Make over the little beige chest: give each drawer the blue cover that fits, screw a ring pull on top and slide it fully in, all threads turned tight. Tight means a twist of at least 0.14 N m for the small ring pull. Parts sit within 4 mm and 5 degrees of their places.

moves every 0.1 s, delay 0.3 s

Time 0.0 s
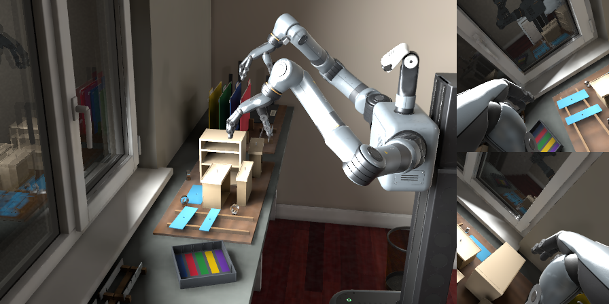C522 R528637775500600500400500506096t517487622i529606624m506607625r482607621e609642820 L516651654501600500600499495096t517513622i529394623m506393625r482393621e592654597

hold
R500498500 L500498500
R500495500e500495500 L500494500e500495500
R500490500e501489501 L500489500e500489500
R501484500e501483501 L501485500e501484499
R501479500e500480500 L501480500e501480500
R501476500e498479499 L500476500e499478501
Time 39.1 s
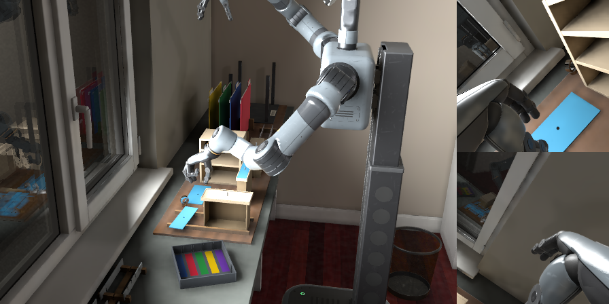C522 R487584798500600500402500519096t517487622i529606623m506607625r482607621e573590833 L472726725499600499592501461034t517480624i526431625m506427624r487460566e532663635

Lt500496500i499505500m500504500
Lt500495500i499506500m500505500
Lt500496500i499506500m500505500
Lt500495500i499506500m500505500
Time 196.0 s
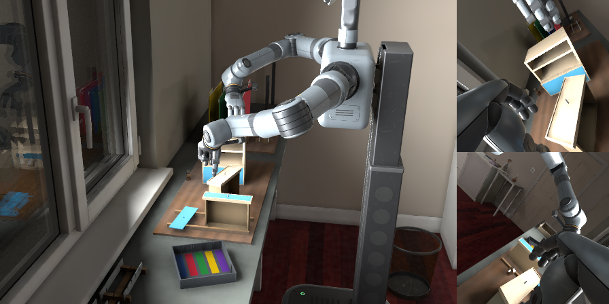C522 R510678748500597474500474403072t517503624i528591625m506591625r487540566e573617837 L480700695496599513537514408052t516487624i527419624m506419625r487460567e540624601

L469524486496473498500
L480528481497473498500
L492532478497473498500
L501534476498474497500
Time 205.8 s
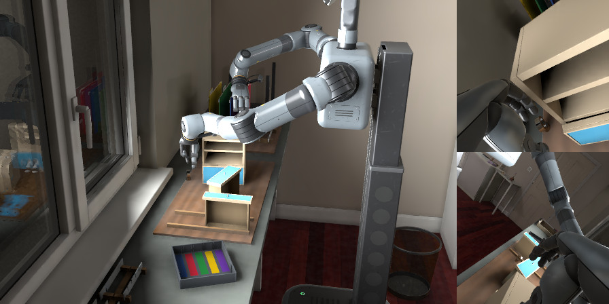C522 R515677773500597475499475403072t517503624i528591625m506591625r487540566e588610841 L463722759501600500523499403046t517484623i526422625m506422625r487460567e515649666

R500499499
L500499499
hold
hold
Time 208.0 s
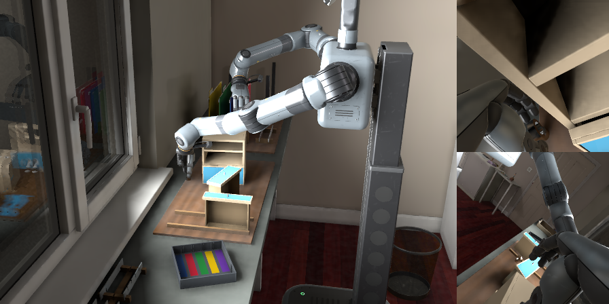C522 R515677773500597474499474403072t517503624i528591625m506591625r487540566e588610841 L459736766500600500519500402036t517479623i526427624m506427625r487460567e522650689

Lt500496500i500504500m500505500
Lt500499500i500504500m500505500
Lt500498500i500501500m500501500
Lt501491498i500503499m500503498r500500498
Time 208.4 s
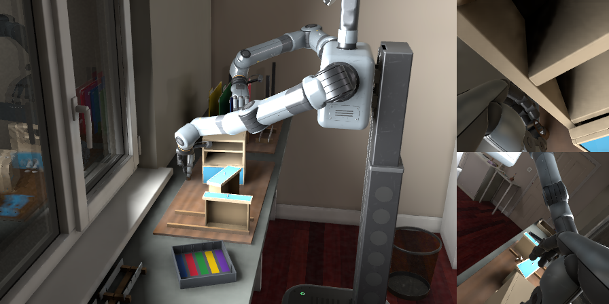C522 R515677773500597474499474403072t517503624i528591625m506591625r487540566e588610841 L459736766500600500519500402027t517476624i525432625m506433625r487460567e522650689

Lt501485496i500505498m500505497r500500497
Lt501484496i500507498m500507497
Lt501485496i499509498r500500497
Lm500504499r500500497
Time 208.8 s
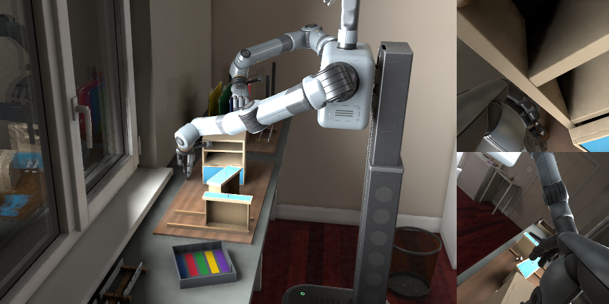C522 R515677773500597474499474403072t517503624i528591625m506591625r487540566e588610841 L459736766500600500519500402025t517475624i525433625m506435624r487460566e522650689

Lt503487497i499511498r500500497
Li499512497m500502500r500500497
L500499500
L500492499t503486497r500499497
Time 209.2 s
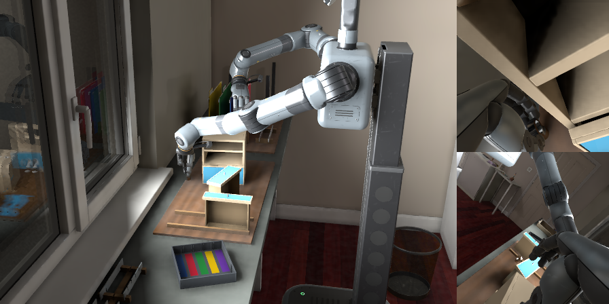C522 R515677773500597474499474403072t517503624i528591625m506591625r487540566e588610841 L459735766500600500519500402020t516472623i525432625m506439623r487460562e522650689

L500484499
L502483496500501500500
L504485492t502488497r500499499e489496474
L506485483500502500500t502490497i499510497m500501500
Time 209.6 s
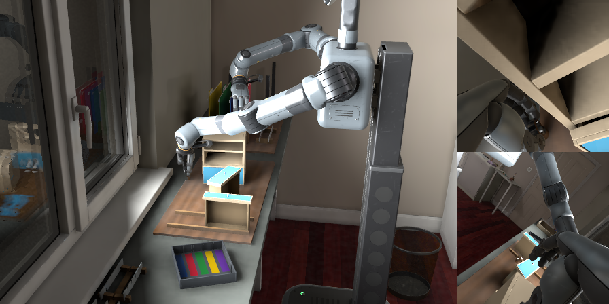C522 R515677773500597474499474403072t517503624i528591625m506591625r487540566e588610841 L459733766500600500519500402020t516472623i525432625m506439623r487459558e520649684

L507484473500503500500t502489497i499511497r500499499
L510479464500503499500t502487497r500499499
L513471460501503499500t503485496i499512497m500502499
L517469459501503499500
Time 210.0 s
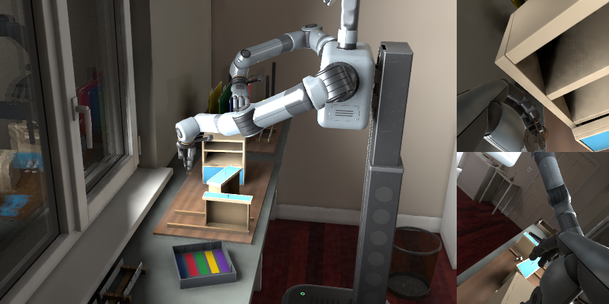C522 R515677773500597474499474403072t517503624i528591625m506591625r487540566e588610841 L461726760499600499516499401021t516472623i525432625m506439624r487458557e515648669

L522470461500503499500t503485496
L527474463500503499500i499513497m500502500e508484450
L532478463
L536483464500502499500
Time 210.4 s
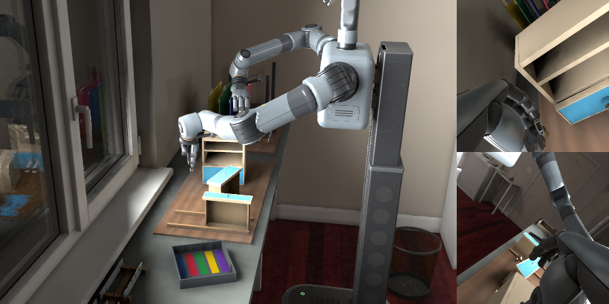C522 R515677773500597474499474403072t517503624i528591625m506591625r487540566e588610841 L467714743499600500512500401020t517472623i525432625m506439623r486457556e515644644

L538487465500502499500
L538490467500502499500
L536492470
L528493475
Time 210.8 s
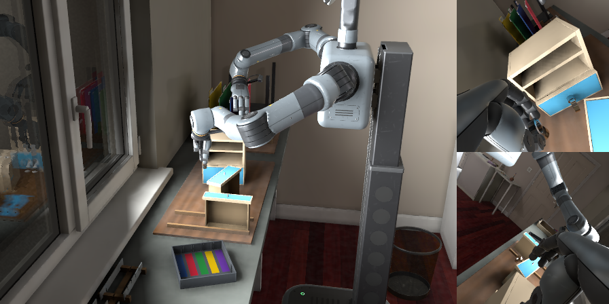C522 R515677773500597474499474403072t517503624i528591625m506591625r487540566e588610841 L481705727499600500509501400020t517472623i525432625m506439624r486457556e522638623

L520494481500501499500
L510497490
Lt503488497i499512497m500501500
Lt502490498i499511497m500499501
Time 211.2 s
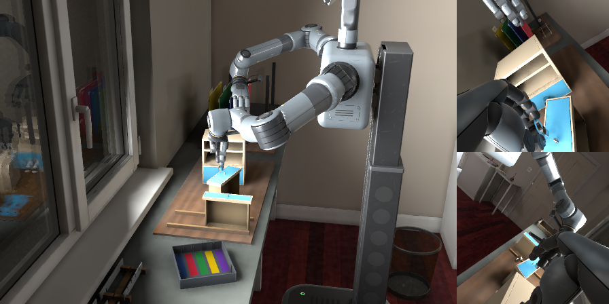C522 R515677773500597474499474403072t517503624i528591625m506591625r487540566e588610841 L495702715500600501508501400020t517472623i525432625m506439624r486457556e531633610

hold
Lm500499500
hold
hold
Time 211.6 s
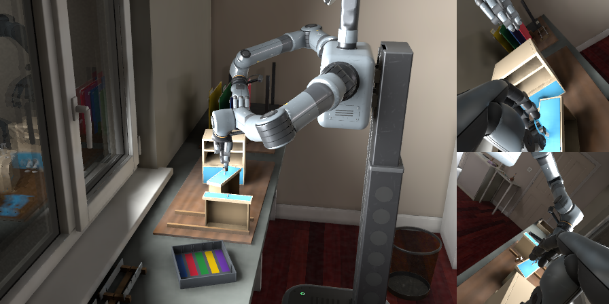C522 R515677773500597474499474403072t517503624i528591625m506591625r487540566e588610841 L497701713500600501507501400020t517472623i525432625m506439624r486457556e531632610

L498501499501500500500
L498502499503500500500
L498503499503500500500
L499503500503500499500
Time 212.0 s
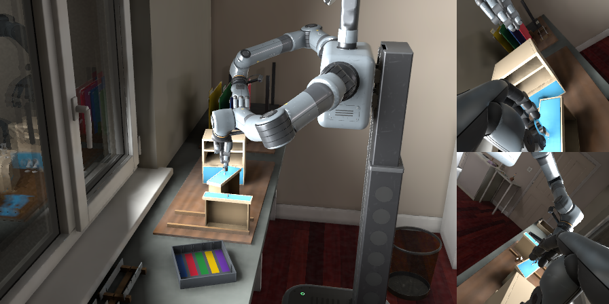C522 R515677773500597474499474403072t517503624i528591625m506591625r487540566e588610841 L497701713501600501507501400021t517472624i525432625m506439624r486457556e531632610

L499503500
L499504500501500500500
L500505500
L500506500
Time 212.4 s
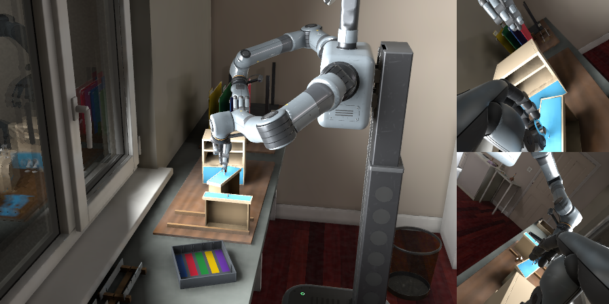C522 R515677773500597474499474403072t517503624i528591625m506591625r487540566e588610841 L496703713501600505507505400021t517472624i525432625m506439624r486457556e532633609

L500499500t503488497i499512497
L500499499
hold
hold
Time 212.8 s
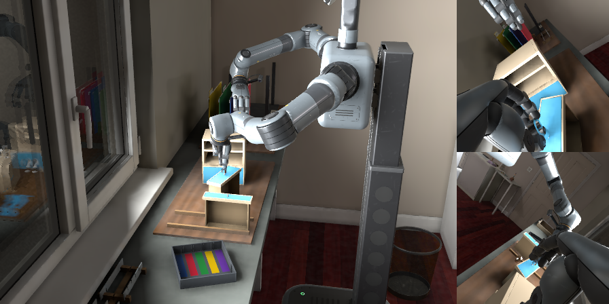C522 R515677773499597475499475403072t517503624i528591625m506591625r487540566e588610841 L496703713501600506507506400021t516472624i525432625m506439624r486457556e532633609

L501500500
hold
L500499500t502490498i499511497m500499501
L500498500
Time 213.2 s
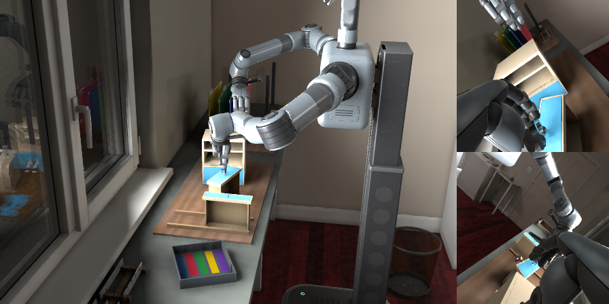C522 R515677773500597474499474403072t517503624i528591625m506591625r487540566e588610841 L495703713501600505507505400021t517472624i525432625m506439624r486457556e532633609

L500498500
hold
hold
L500499500
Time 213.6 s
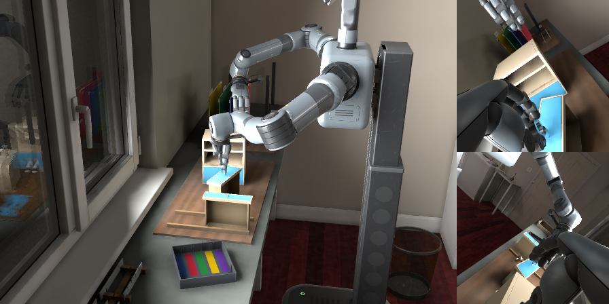C522 R515677773500597474499474403072t517503624i528591625m506591625r487540566e588610841 L496703713501600505507505400021t517472624i525432625m506438625r486457556e532633609

hold
hold
L501500500500501499500
L501501500
L500502500500500499500
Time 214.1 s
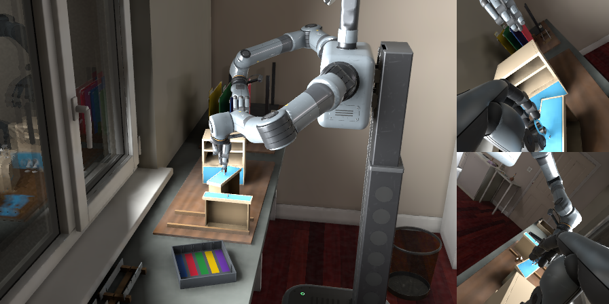C522 R515677773500597474499474403072t517503624i528591625m506591625r487540566e588610841 L496702713501600505507505400021t517472624i525432625m506438625r486457556e532633609

L500504500
L500505500
L501504500
L501504500
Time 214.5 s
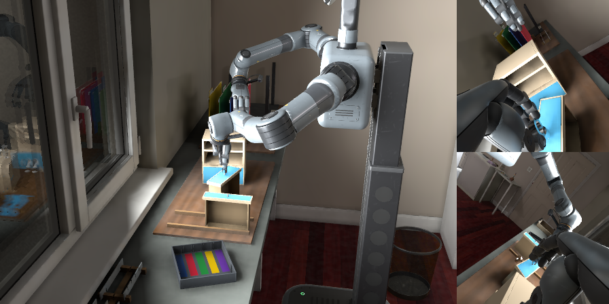C522 R515677773500597474499474403072t517503624i528591625m506591625r487540566e588610841 L496703713503600505507505400021t517472624i525432625m506438625r486457556e532633610

L500503500
L500500500t503488497i499512497
Lt503487496m500501499
L500500500
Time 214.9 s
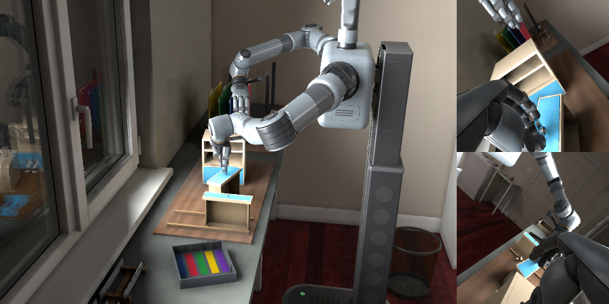C522 R515677773500597475499475403072t517503624i528591625m506591625r487540566e588610841 L496705713503600506507505400021t517472624i525432625m506438625r486457556e532634610

hold
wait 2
Lt502490498i499510497m500500501
Lt501496499i500504499m500500501
Lt500501500i500499500m500499500
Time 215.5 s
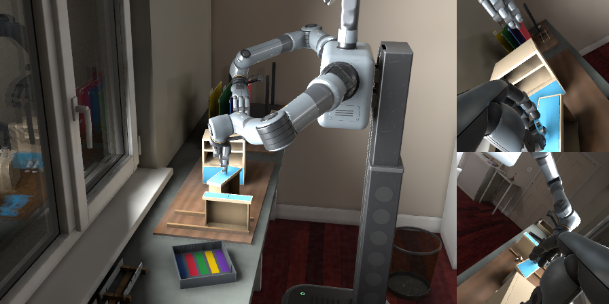C522 R515677773500597474499474403072t517503624i528591625m506591625r487540566e588610841 L496705713503600505507505400023t517473623i526431625m506438625r486457556e532634610

Lt500501500i500499500
Lt500501500i500498500m500497499
L500500500t500502500i500498500m500497500
Lt500505500i500495500m500493500r500500501
Lt500511500i501492499m500484500r500501505
Lt500509500m500482500
Lm500490500r500501505
Li500499500m500499500r500501505
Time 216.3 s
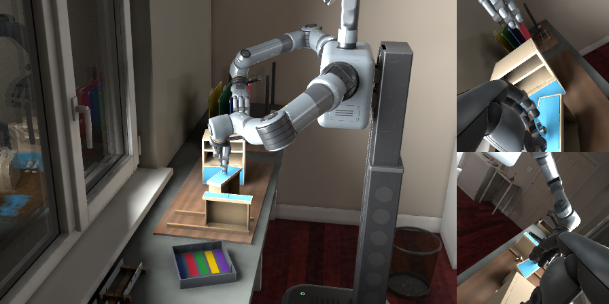C522 R515677773500597474499474403072t517503624i528591625m506591625r487540566e588610841 L496705713503600505507505400035t517479623i526425625m506430624r487458558e532634610

Lr500501505
hold
hold
hold
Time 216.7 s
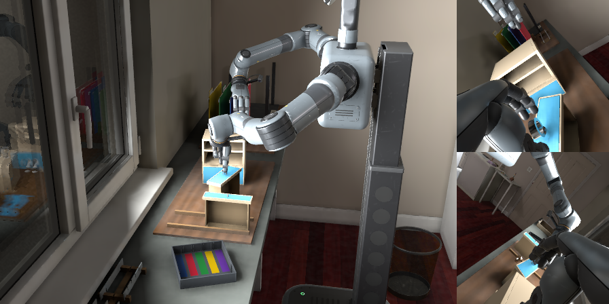C522 R515677773500597474499474403072t517503624i528591625m506591625r487540566e588610841 L496705713503600505507505400047t517484623i526422624m506421624r487459564e532634610

L501502501497500502500
L501504501495500503500
L501503501496500502500
hold
hold
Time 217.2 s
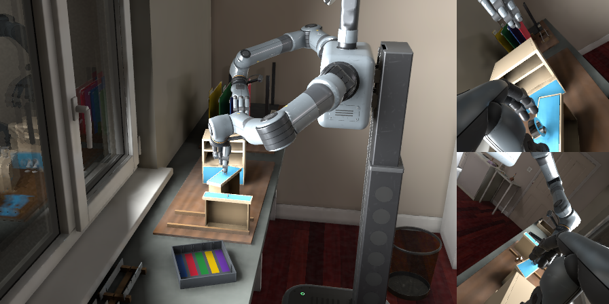C522 R515677773500597475499474403072t517503624i528591625m506591625r487540566e588610841 L496705713501600503507502400047t517485623i526422624m506422624r487459566e531635610

R497503493501506499500i500499500 L501500500t500503500i500498500m500497500
R493505485502513498500t500503500m500498500 L501499500500499501500t500508500i501492500m500492500
R487505480502520496500t500501500m500499500 L501499499501499500500t500513500i501487500m500487500
R483505477502525495500t500504500i500499500m500497500 L500499497t500517500i501484500m500484500
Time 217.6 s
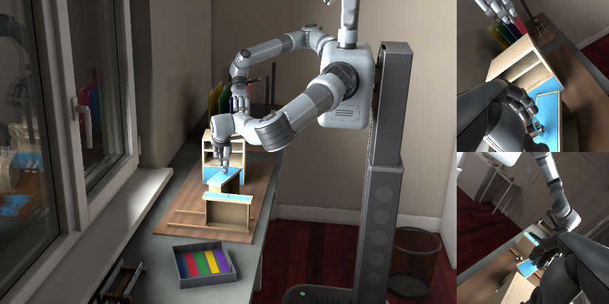C522 R515677773500597475497475403072t517503624i528591625m506591625r487540566e588610841 L496706713500600500507500400047t517485623i526422624m506422624r487459566e531635611

R482505477502527495500t500499500m500501500 L499500496501500500500t500517499i502483500m500483500
R483505479502527495500m500501500 L500500496t500513499i501488500m500487500
R486505480501526495500 L501499497
R489505482500524496500 L500499497501500500500
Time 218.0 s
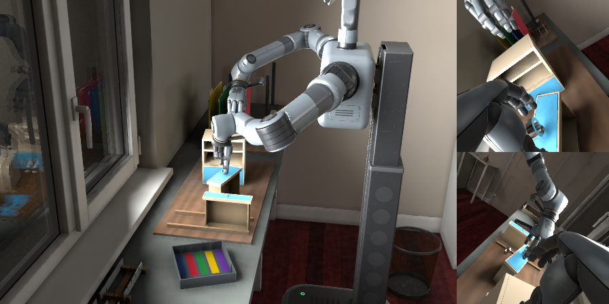C522 R509680765499598478471479407069t517504624i528590625m506589625r487540566e586610841 L496705713500600501508501400072t517497624i528409625m506409624r487459566e532635610

R491507483499523496500 L500500497
R492510481499525496500e496537498 L500500497501500500500e501498499
R493513481498528495500e497551495 L501499497
R494515481497530495500e496553491 L501499497501500500500
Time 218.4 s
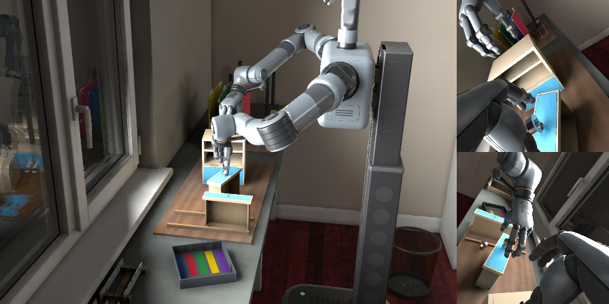C522 R503682757499598480436484425070t517504624i527590625m506590625r487540566e582611840 L496705711500600502508502400096t516510623i529398625m506396624r487459566e533634609

R497517482497531495500 L500500497
R500518483497531496500 L500500496501500500500
R502519483496531496500 L500499496
R506520484495531496500 L500499497501500500500
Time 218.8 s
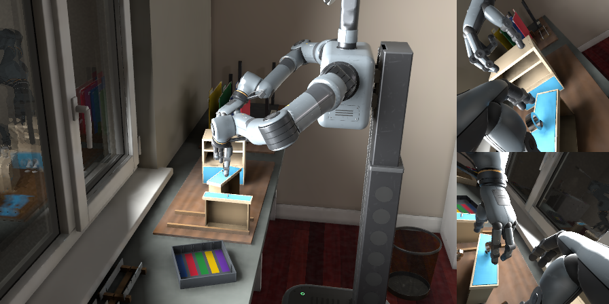C522 R500688748499598478411489456070t517504624i527590625m506590625r487540566e579629838 L496705710500600503508503400096t516510623i529398625m506396624r487459566e534633608

R508520485495530497500e501544473 L500499497
R509520485495529497500e500540471 L500500497501500501500
R509519484495527497500e501537469 L500500497
R507515484496522498500 L500500496501500500500
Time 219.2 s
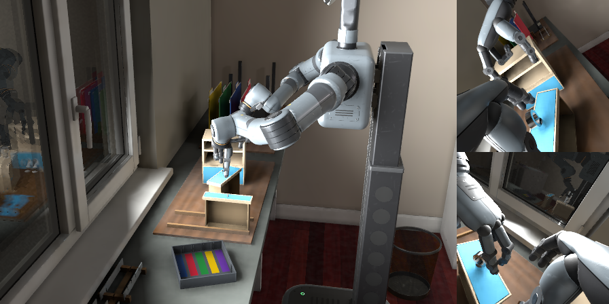C522 R501696741495596473400495501070t517503624i527590625m506590625r487540566e579651829 L496705709500600505508505400096t516510623i529398625m506396624r487459566e535632606

R504512486498515499500 L500499496
R501507492499508500500 L500500498501500500500
hold
hold
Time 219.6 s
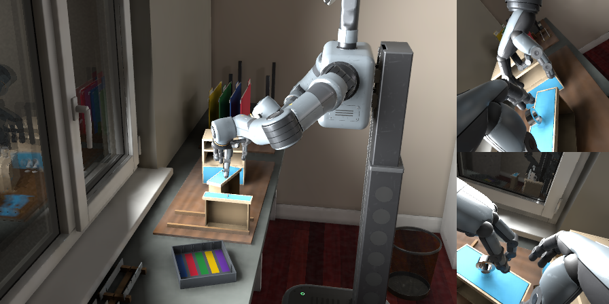C522 R504704733486594469409500542070t517503624i527590625m506590625r487540566e579669814 L496705707499600506507506400096t516510623i529398625m506396624r487459566e536631605

hold
hold
hold
R500507498
